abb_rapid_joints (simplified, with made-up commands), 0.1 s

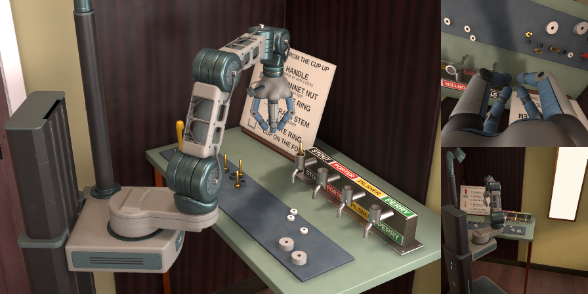R joints 8 -68 16 82 1 82 -34, 420 324 206, 0 0 -100, -7 100 0, 22, tips 0 -21 157, 21 0 157, 0 21 157, -21 0 158. Torso joints 560. Base. Camera 382 -1356 1011, -6 88 -46, 100 6 -2
MoveAbsJ [7.6,-68.5,16.3,82.0,1.4,81.6,-34.4], v10, fine, tool0;
g_MoveTo 22.3;
Set_thumb [0.0,-20.8,157.0];
Set_index [20.7,0.0,157.4];
Set_middle [0.0,20.5,157.3];
Set_ring [-20.5,0.0,157.5];
Set_torso [560.1];
Set_base [0.0,0.0,0.0];

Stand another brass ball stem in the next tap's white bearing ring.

MoveAbsJ [5.6,-72.9,14.6,86.3,-0.1,79.1,-26.5], v300, fine, tool0;
g_MoveTo 22.2;
Set_thumb [0.0,-21.2,157.0];
Set_index [21.0,0.0,157.5];
Set_middle [0.0,20.8,157.4];
Set_ring [-21.3,0.0,157.6];
